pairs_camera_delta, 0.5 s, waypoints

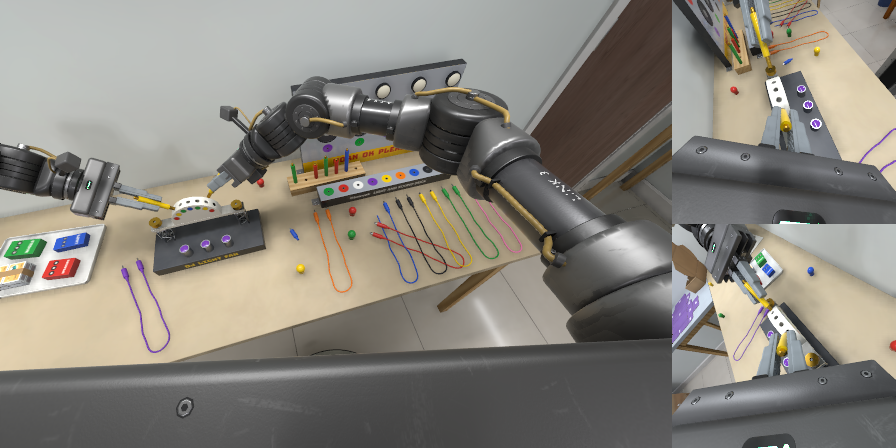R -263 -90 588, -80 40 45, 13 -62 77, 11. L -400 -46 588, 79 24 56, -12 96 -23, 11. Base. Camera 639, 0 -54 -84

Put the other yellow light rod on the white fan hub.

R: position x=-7 y=+6 z=+10 grip=-11 | L: position x=+8 y=+3 z=+9 rotation rx=+0.1 ry=+0.3 rz=-0.2 grip=-11
